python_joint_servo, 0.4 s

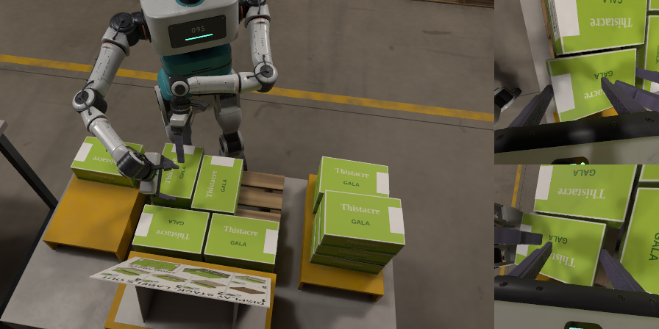R joints 72 37 -67 61 -82 96 -41, 533 -225 918, -21 39 -90, 86 -37 -36, 102. L joints 72 -8 -85 91 -129 93 160, 411 -153 915, 34 -13 -93, 84 -40 36, 103. Torso joints 389. Base. Camera 1287 -225 2068, -53 19 -82, 33 94 1
right.servo_j([1.252, 0.643, -1.164, 1.059, -1.436, 1.678, -0.717])
right.gripper.move(0.102)
left.servo_j([1.256, -0.139, -1.479, 1.592, -2.249, 1.616, 2.792])
left.gripper.move(0.103)
torso.move(0.389)
base.move(0.000, 0.000, 0.000)

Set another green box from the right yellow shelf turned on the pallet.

right.servo_j([1.258, 0.618, -1.171, 0.998, -1.435, 1.685, -0.743])
right.gripper.move(0.098)
left.servo_j([1.245, -0.133, -1.488, 1.610, -2.273, 1.616, 2.812])
left.gripper.move(0.098)
